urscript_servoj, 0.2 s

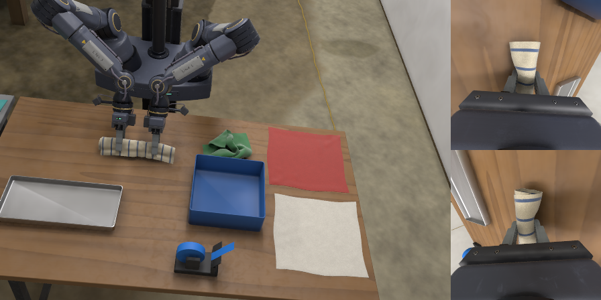R joints 4 48 33 114 -102 49 10, 507 -64 28, 53 0 -85, -85 0 -53, 33. L joints 6 51 38 113 -103 53 9, 508 56 28, 53 0 -85, 85 0 53, 32. Torso joints 415. Base. Camera 1624 181 1248, -68 7 -73, -3 99 12
servoj([0.0741, 0.8392, 0.5846, 1.9902, -1.7820, 0.8584, 0.1694]) # right
rq_move(178) # right
servoj([0.1067, 0.8817, 0.6571, 1.9751, -1.7957, 0.9235, 0.1528]) # left
rq_move(180) # left
set_torso([0.415])
set_base([0.000, 0.000, 0.0000])

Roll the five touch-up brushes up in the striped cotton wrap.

servoj([0.0743, 0.8443, 0.5824, 1.9875, -1.7893, 0.8560, 0.1743]) # right
servoj([0.1065, 0.8853, 0.6544, 1.9735, -1.8005, 0.9224, 0.1553]) # left
set_base([0.000, 0.000, 0.0001])
